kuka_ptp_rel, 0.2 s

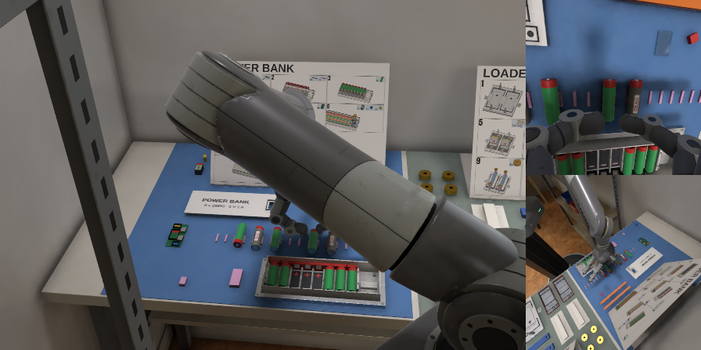R joints -24 65 -56 98 37 63 67, 576 -182 44, -12 -12 -99, -71 -69 17, 16, tips 0 -22 157, 30 124 157, 0 17 159, -30 123 158. Torso joints 819. Base. Camera -150 449 860, 67 -47 -57, -60 -79 -5

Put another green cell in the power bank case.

PTP_REL {A1 0.46, A2 0.49, A3 0.31, A4 -0.48, A5 0.28, A6 -0.17, A7 -0.03}
GRIP(16.6)
